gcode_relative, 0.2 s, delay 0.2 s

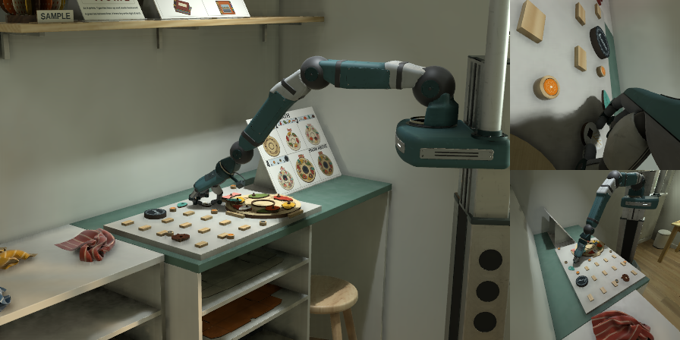R 741 -231 18, 8 -42 -90, 98 20 0, 16, tips 17 25 106, 17 67 108, 6 44 64. Base. Camera 355 1946 676, 10 -97 -24, -99 -10 0

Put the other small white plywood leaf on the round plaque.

G91 G1 X0.2 Y0.4 Z4.8 A0.0 B0.0 C0.0 S0.8
